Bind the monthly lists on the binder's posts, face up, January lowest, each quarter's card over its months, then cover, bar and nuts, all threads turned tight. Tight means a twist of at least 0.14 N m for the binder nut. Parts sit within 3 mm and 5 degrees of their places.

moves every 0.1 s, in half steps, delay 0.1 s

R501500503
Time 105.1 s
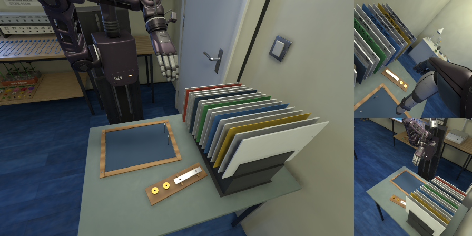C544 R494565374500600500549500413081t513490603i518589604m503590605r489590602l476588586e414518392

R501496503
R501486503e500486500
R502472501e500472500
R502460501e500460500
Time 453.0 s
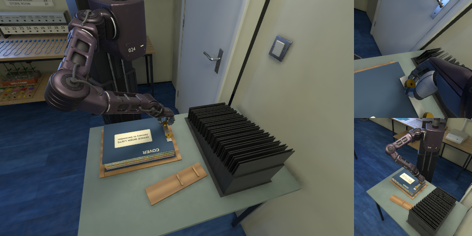C544 R491644390500600500573500568018t513524604i518554606m503556606r489549603l477551592e430566340

R502500501500522500500t502520493i499488496
R504500502500524500500t504522492i499486495m500491497
R504500502500524500500t505525490i499485495m500490497
R502500501500524500500t506527489
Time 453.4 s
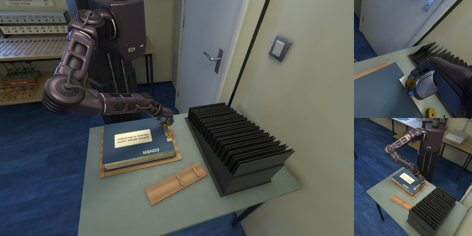C544 R491644390500600501582500557017t511525604i519554605m503556605r489549603l477550592e425570340

R503500499498526499500
R504500500498524499500t508526489i497485494
R504500500500520500500
R504500500500514500500
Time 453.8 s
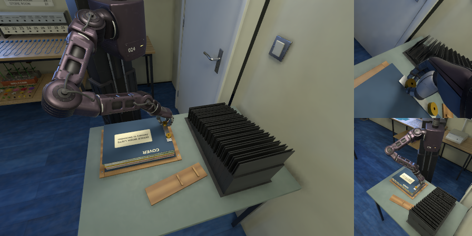C544 R491644391500600500591500542016t509526604i520553605m503556606r489549603l477550592e422575342

R505500498500510500500t512527488m500490496
R505500498500508500500
R503500499498508499500
R501500503500510500500
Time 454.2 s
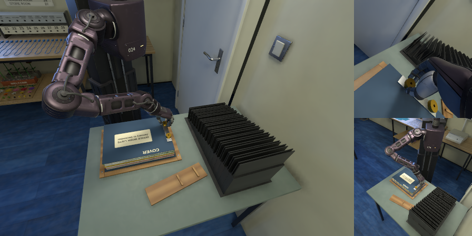C544 R491644390500600501593500536017t510525604i518555605m503555605r489549603l477550592e420577342

R501500503500516500500
R501500503500520500500t512527488i498483493m501493497
R501500503500518500500
R501500503500514500500
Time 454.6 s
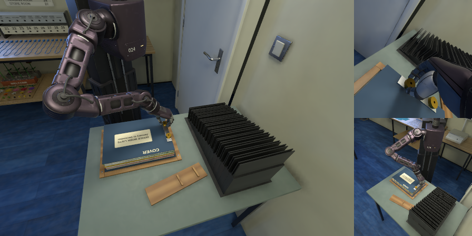C544 R491644390500600500597500526017t509525604i518555605m503555605r489549603l477550592e419579343

R501500503500510500500
R501500503500510500500
R501498503499510502500t514527488i499482494
R501498503499510502500
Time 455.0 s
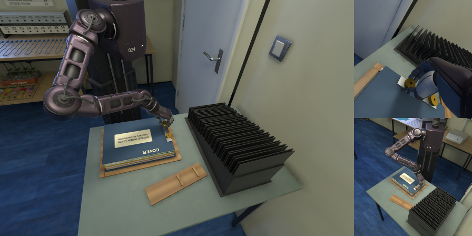C544 R491644390500600501598500519017t509525604i517555605m503555605r489549603l477550592e418581344

R501500503500510500500
R501500503500510500500
R501500503500510500500t515528487
R501500503498508499500
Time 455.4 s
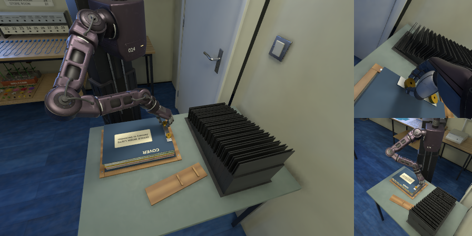C544 R491644390500600501599500514018t511525604i517555606m503555605r489549603l477550592e418582345

R502500501498510499500t506525489m500492497
R499500497499510502500t491515493m501491497r500499500l500499500
R494500498499516502500t491502501r500498500l500498500
R493498497500520500500i501486495m500493498
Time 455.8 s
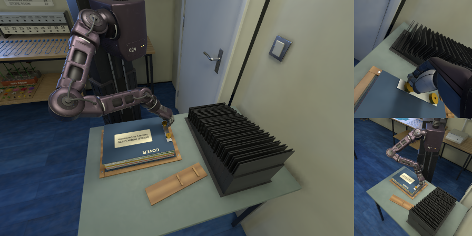C544 R492644391500600501600500507000t523549595i516550605m503551604r489548603l477550592e419584346

R493498497498514499500t493502500m500493498r500498500l500498500
Ri500485495m500492498
R494500498499502502500t492504499m501491497r500498500l500498500
Ri499484494
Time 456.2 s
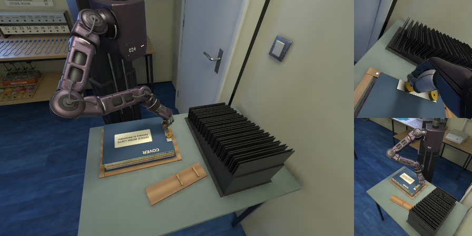C544 R492644391501600501600499500000t523549596i517550605m503552605r489546603l477547592e418586347

R493502497t493500501i501487495m500492497
Rt491492504i501491497m500495498
R497498501500500500500t490484507i501496499m500498500
Rt490484506i500497499r500499500
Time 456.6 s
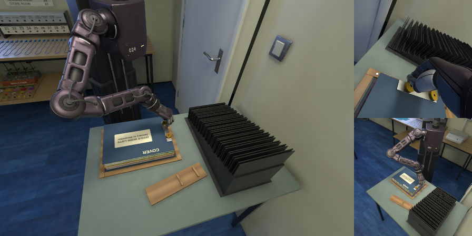C544 R492644391500600501600500499000t523547597i517550606m503551605r489545603l477546592e418586347

Ri500497499
Rt493489504l500499500
hold
Ri500497500
